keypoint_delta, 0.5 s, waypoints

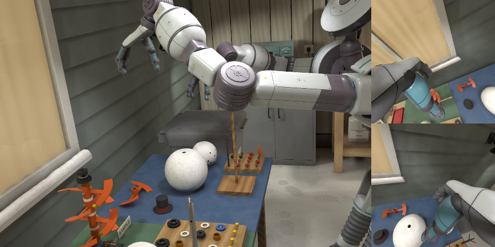R 13 481 1863, -30 92 -26, -62 2 78, 106, tips 22 -5 153, 30 122 155, 6 121 154. L -200 250 1478, 4 100 7, 98 -3 -20, 106, tips 22 5 153, 30 -122 155, 6 -121 154. Base. Camera 914, -3 32 95, 99 10 0

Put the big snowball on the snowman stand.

R499596499495500504503500494t500503500i500497500m500498500 L495640626515488498562490580t500497500i500503500m500502500 B500500500
